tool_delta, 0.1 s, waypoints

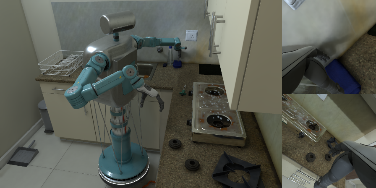R 29 639 976, 0 100 0, 95 0 -32, 92, tips 15 -7 124, 21 101 125, 4 100 125. L 352 818 2129, 0 100 0, -26 0 -97, 94, tips 15 8 124, 22 -101 126, 5 -101 125. Base. Camera 1762, -2 50 87, 100 4 0

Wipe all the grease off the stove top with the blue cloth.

R501501500501500500501t500500500i500499500m500500500 L500499501500500500499t500500501i500501500m500500500 B500500499
